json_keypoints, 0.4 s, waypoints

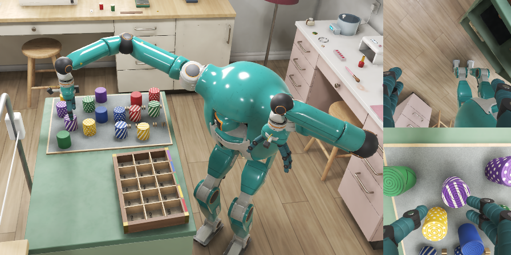R 442 -623 112, -1 -1 -100, -69 -72 1, 57, tips 0 -38 145, 12 36 147, -12 36 147. L 330 251 248, -1 -1 -100, 0 -100 1, 126, tips 0 75 145, 12 -74 147, -12 -74 147. Base. Camera 1407 573 1242, -67 -40 -63, -55 83 6
{"right": {"points": [443.0, -621.7, 232.5, 468.1, -595.1, 111.9, 415.3, -650.6, 113.1], "thumb": [0.0, -37.5, 145.4], "index": [11.5, 36.1, 147.0], "middle": [-11.5, 36.1, 147.0]}, "left": {"points": [330.3, 251.6, 367.6, 329.5, 177.8, 248.0, 329.5, 323.9, 247.1], "thumb": [0.0, 75.1, 145.4], "index": [11.5, -74.0, 146.6], "middle": [-11.5, -74.0, 146.6]}, "base": [0.0, 0.0, 0.000]}

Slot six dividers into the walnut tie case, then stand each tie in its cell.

{"right": {"points": [435.4, -642.9, 231.9, 460.7, -616.3, 111.3, 407.7, -672.0, 112.5], "thumb": [0.0, -37.8, 145.4], "index": [11.5, 36.3, 146.9], "middle": [-11.5, 36.3, 147.0]}, "left": {"points": [329.9, 251.0, 367.5, 329.9, 178.0, 247.5, 329.9, 324.1, 247.5]}, "base": [0.0, -0.1, 0.000]}
